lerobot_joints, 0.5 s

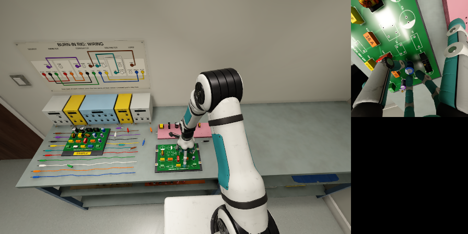R joints -13 44 116 0 20 92, 501 101 53, 0 0 -100, 18 -98 0, 29, tips 0 -22 147, 108 -35 133, 13 19 147, -13 18 146, -103 -33 138. Torso joints 828. Base. Camera 21 185 921, 66 -3 -75, -4 -100 0
{"j1.pos": -12.8, "j2.pos": 44.1, "j3.pos": 115.6, "j4.pos": 0.1, "j5.pos": 20.4, "j6.pos": 92.4, "grip.pos": 18, "thumb_x.pos": 0.0, "thumb_y.pos": -22.4, "thumb_z.pos": 146.6, "index_x.pos": 108.2, "index_y.pos": -35.0, "index_z.pos": 133.3, "middle_x.pos": 13.1, "middle_y.pos": 18.5, "middle_z.pos": 146.5, "ring_x.pos": -13.4, "ring_y.pos": 17.9, "ring_z.pos": 146.5, "little_x.pos": -103.3, "little_y.pos": -33.1, "little_z.pos": 137.6, "t1.pos": 827.7, "forward.pos": 0.0, "left.pos": 0.0, "turn_left.pos": 0.0}

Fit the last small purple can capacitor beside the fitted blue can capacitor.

{"j1.pos": -10.5, "j2.pos": 45.7, "j3.pos": 103.5, "j4.pos": -0.1, "j5.pos": 30.9, "j6.pos": 66.9, "grip.pos": 15, "thumb_x.pos": 0.0, "thumb_y.pos": -19.3, "thumb_z.pos": 145.6, "index_x.pos": 111.7, "index_y.pos": -36.3, "index_z.pos": 129.2, "middle_x.pos": 12.1, "middle_y.pos": 16.0, "middle_z.pos": 145.5, "ring_x.pos": -11.2, "ring_y.pos": 15.2, "ring_z.pos": 145.5, "little_x.pos": -112.6, "little_y.pos": -36.9, "little_z.pos": 129.1, "t1.pos": 827.6, "forward.pos": -0.1, "left.pos": 0.1, "turn_left.pos": 0.0}
